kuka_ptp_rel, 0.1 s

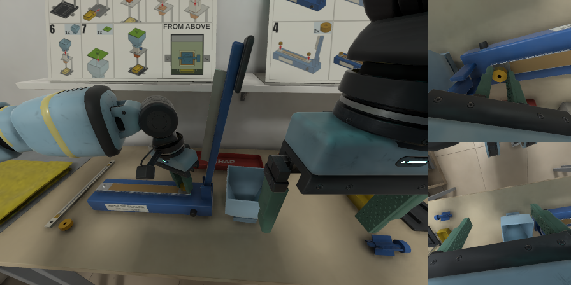R joints 156 35 -75 122 -52 102 -86, 346 -120 987, 0 0 -100, 0 100 0, 110. L joints 143 29 -98 100 105 -81 38, 526 83 833, 1 -13 -99, 52 85 -11, 25. Torso joints 231. Base. Camera 256 0 1150, 84 0 -54, 0 -100 0

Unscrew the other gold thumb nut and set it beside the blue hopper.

R: PTP_REL {A1 -0.28, A2 0.10, A3 -0.14, A4 0.21, A5 -0.23, A6 -0.18, A7 -0.03}
L: PTP_REL {A1 0.94, A2 -0.23, A3 -1.53, A4 -0.29, A5 1.11, A6 1.05, A7 7.89}
L: GRIP(0.0)
SET_torso({t1 1.9})
